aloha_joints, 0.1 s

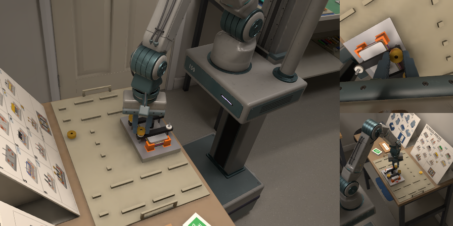R joints -9 33 10 113 -10 34 -36, 501 135 83, 0 -1 -100, 88 -47 0, 23. Torso joints 549. Base. Camera 878 690 746, -49 -57 -66, -83 54 14
[-0.159, 0.584, 0.176, 1.980, -0.181, 0.598, -0.625, 0.21, 0.549, 0.000, 0.000, 0.000]

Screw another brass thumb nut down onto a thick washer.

[-0.280, 0.586, 0.027, 1.970, -0.030, 0.594, -0.266, 0.00, 0.549, 0.000, 0.000, 0.000]
